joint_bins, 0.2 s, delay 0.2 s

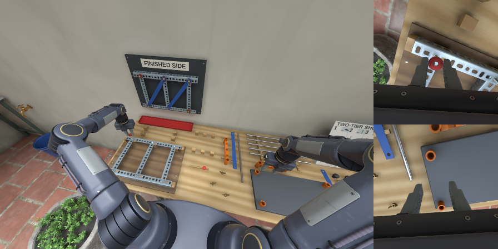R joints 4 24 -19 110 -17 41 -3, 401 -348 960, 0 0 -100, -10 -99 0, 44. L joints 53 55 41 63 -55 69 9, 515 522 903, 0 0 -100, 31 -95 0, 25. Torso joints 579. Base. Camera 51 17 1593, 67 14 -73, 20 -98 0

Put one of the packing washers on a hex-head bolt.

128 128 128 128 128 128 128 103 129 130 126 130 127 124 129 1 128 128 128 128
